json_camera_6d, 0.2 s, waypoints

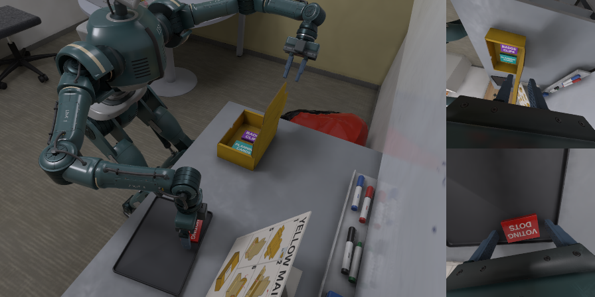R -89 223 830, -2 69 72, 16 -71 68, 96. L 237 -250 1018, -31 93 19, 88 36 -32, 32. Base. Camera 1531, 3 -69 -72
{"right": {"position": [-0.089, 0.223, 0.830], "rotation": [-0.987, -0.131, 0.093, 0.159, -0.713, 0.683], "gripper": 0.096}, "left": {"position": [0.237, -0.250, 1.018], "rotation": [0.362, -0.067, 0.930, 0.878, 0.359, -0.316], "gripper": 0.032}, "base": [0.000, 0.000, 0.000]}

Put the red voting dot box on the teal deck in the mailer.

{"right": {"position": [-0.090, 0.227, 0.834], "rotation": [-0.987, -0.131, 0.093, 0.159, -0.712, 0.684], "gripper": 0.096}, "left": {"position": [0.237, -0.250, 1.018], "rotation": [0.361, -0.067, 0.930, 0.878, 0.359, -0.316], "gripper": 0.032}, "base": [0.000, 0.000, 0.000]}
